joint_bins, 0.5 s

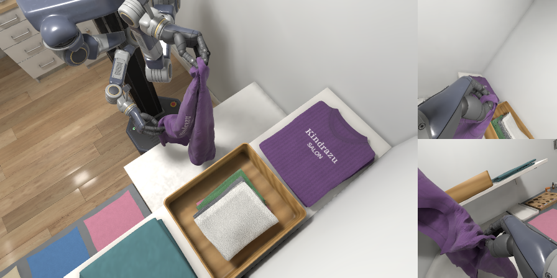R joints 77 -54 -51 129 31 -55 -10, 442 -81 315, 54 72 -44, 82 -56 9, 0, tips 14 55 118, 23 58 126, 3 59 126, -13 51 122, -28 53 109. L joints -40 80 -2 92 -61 -102 87, 543 55 714, 91 -25 -32, -27 -96 -1, 0, tips 18 -47 121, 21 -60 126, 4 -55 124, -12 -51 122, -28 -53 109. Torso joints 680. Base. Camera 920 -181 1286, -30 22 -93, 59 81 0

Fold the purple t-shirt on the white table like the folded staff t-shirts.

178 190 82 136 118 44 169 0 128 128 128 128 128 128 128 128 128 128 128 128 128 128 128 127 130 152 147 139 133 85 1 128 128 128 128 128 128 128 128 128 128 128 128 128 128 128 128 128 128 128
